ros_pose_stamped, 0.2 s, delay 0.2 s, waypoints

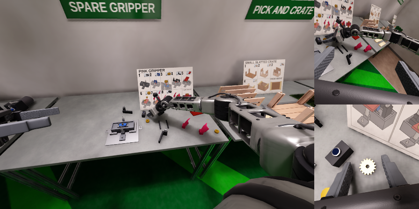R 641 -239 16, 59 25 -77, 39 -92 0, 52. L 408 128 341, 15 -97 -20, -90 -22 37, 110. Base. Camera 118 -37 526, 71 -34 -61, -43 -90 0
right_pose: {position: {x: 0.6412, y: -0.2395, z: 0.0163}, orientation: {x: -0.921, y: -0.188, z: -0.333, w: 0.069}}
right_gripper: {position: 0.0520}
left_pose: {position: {x: 0.4084, y: 0.1281, z: 0.3410}, orientation: {x: 0.677, y: -0.379, z: 0.391, w: 0.495}}
left_gripper: {position: 0.1100}
base: {forward: 0.0000, left: 0.0000, turn_left: 0.000}

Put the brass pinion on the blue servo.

right_pose: {position: {x: 0.6414, y: -0.2395, z: 0.0164}, orientation: {x: -0.921, y: -0.188, z: -0.334, w: 0.068}}
right_gripper: {position: 0.0120}
left_pose: {position: {x: 0.4084, y: 0.1282, z: 0.3410}, orientation: {x: 0.677, y: -0.379, z: 0.391, w: 0.495}}
